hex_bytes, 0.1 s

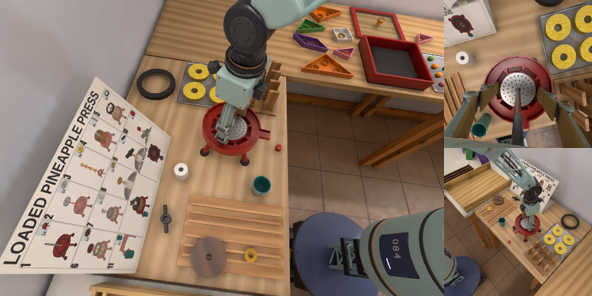R 79 574 373, 1 100 -1, 50 0 87, 112. Base. Camera 680, 7 89 44, 100 -8 0

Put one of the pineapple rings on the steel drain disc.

7FE80079B8008008005CC800800800
